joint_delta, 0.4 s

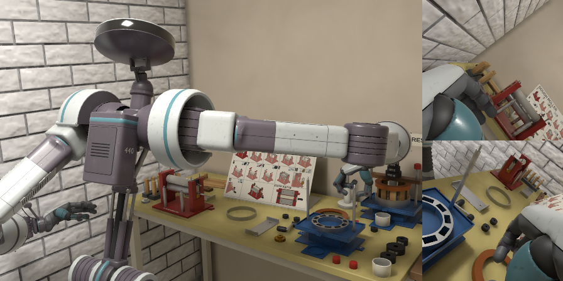R joints 90 74 -82 77 128 -84 -99, 601 -552 124, -1 6 -100, -11 99 6, 16, tips 24 33 133, 26 83 135, 9 54 93. L joints -47 1 44 122 140 -65 -24, 135 369 82, 46 -89 -4, -89 -46 -3, 60, tips 21 -18 153, 30 -98 155, 6 -98 154. Torso joints 516. Base. Camera -933 -864 675, 84 50 -20, 51 -86 -5

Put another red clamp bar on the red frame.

R446463480434494525406501t500500500i500500500m500500500 L500500501500501499500499t500500500i500500500m500500500 B500500500
